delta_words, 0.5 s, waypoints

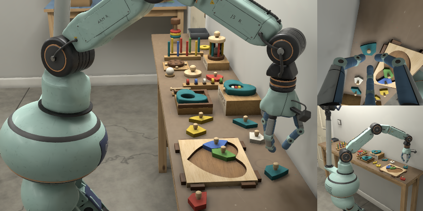R 289 524 959, 1 100 1, -99 1 15, 26, tips 0 -21 146, 18 10 146, -18 11 146. Base. Camera 613, 0 40 92, 100 1 0

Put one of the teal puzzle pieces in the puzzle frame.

R right 4 down 39 near 1 tipaway 0 open 1i500500500m500500500 B500500500
